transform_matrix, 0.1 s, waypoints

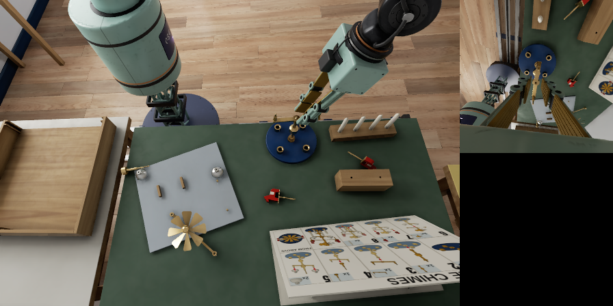R 604 -395 975, -34 -3 -94, 5 -100 1, 30. Camera 466 -801 1602, -10 41 -91, 99 3 -10
matrix: 0.938 0.054 -0.342 0.604 0.048 -0.999 -0.026 -0.395 -0.343 0.008 -0.939 0.975; gripper: 0.030

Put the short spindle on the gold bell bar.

matrix: 0.938 0.068 -0.340 0.554 0.062 -0.998 -0.028 -0.406 -0.341 0.005 -0.940 1.025; gripper: 0.037
